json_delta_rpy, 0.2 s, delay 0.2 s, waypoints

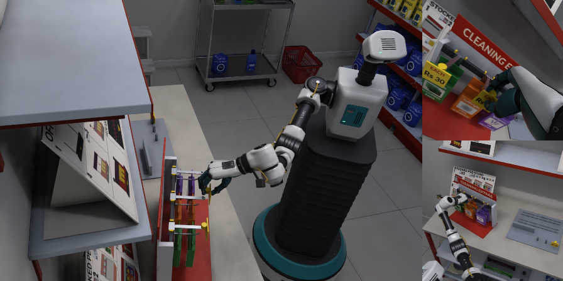R 658 -492 267, 12 -33 -94, 29 -89 35, 15, tips 16 31 124, 24 61 125, 6 61 125, -10 43 56, -22 42 51. Base. Camera 1526 -368 1226, -75 -12 -65, -24 97 10

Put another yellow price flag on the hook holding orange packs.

{"arm": {"position": {"x": 5.6, "y": -7.2, "z": -9.9}, "rotation": {"roll": -0.1, "pitch": 0.0, "yaw": 0.0}, "grip": 0.01, "thumb": {"thumb_x": 1.6, "thumb_y": 12.2, "thumb_z": -3.3}, "index": {"index_x": -1.0, "index_y": -4.8, "index_z": -1.9}, "middle": {"middle_x": 0.7, "middle_y": -4.0, "middle_z": -1.2}, "ring": {"ring_x": 0.7, "ring_y": -0.5, "ring_z": -0.1}, "little": {"little_x": 0.4, "little_y": 0.0, "little_z": -0.1}}}
